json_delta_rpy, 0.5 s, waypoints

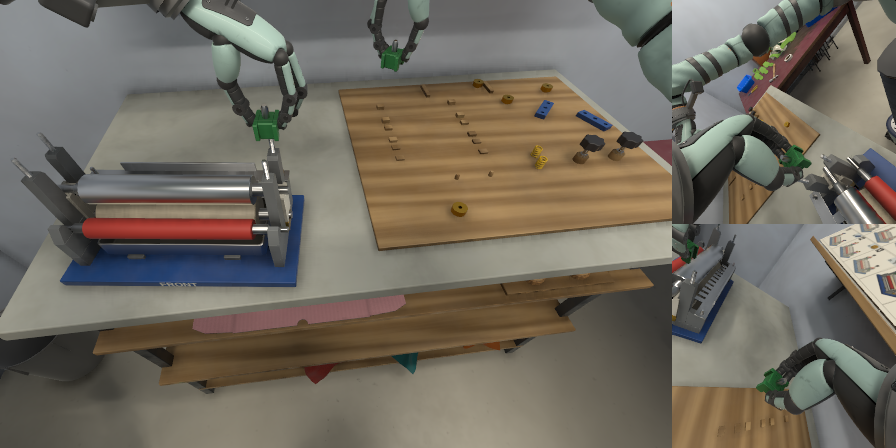R 695 -78 213, 0 0 -100, 50 86 0, 20, tips 12 22 104, 17 54 105, 4 55 104. L 529 77 213, 0 -1 -100, 0 100 -1, 20, tips 13 -22 104, 17 -54 105, 3 -54 105. Base. Head 0 34. Camera 232 4 400, 62 0 -78, 0 -100 0

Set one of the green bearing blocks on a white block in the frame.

{"right": {"position": {"x": 1.8, "y": -3.1, "z": -1.3}, "rotation": {"roll": 0.1, "pitch": 0.0, "yaw": 0.0}, "grip": 0.06, "thumb": {"thumb_x": 3.0, "thumb_y": 20.0, "thumb_z": -7.0}, "index": {"index_x": -0.6, "index_y": -14.6, "index_z": -5.0}, "middle": {"middle_x": 0.3, "middle_y": -6.4, "middle_z": -1.6}}, "left": {"position": {"x": 1.8, "y": -3.1, "z": -0.6}, "rotation": {"roll": 0.1, "pitch": 0.0, "yaw": 0.0}, "grip": 0.06, "thumb": {"thumb_x": 1.0, "thumb_y": -20.0, "thumb_z": -6.0}, "index": {"index_x": -0.5, "index_y": 12.9, "index_z": -4.2}, "middle": {"middle_x": 0.4, "middle_y": 6.6, "middle_z": -2.3}}, "base": {"forward": -5.0, "left": 6.0, "turn_left": 0.4}}
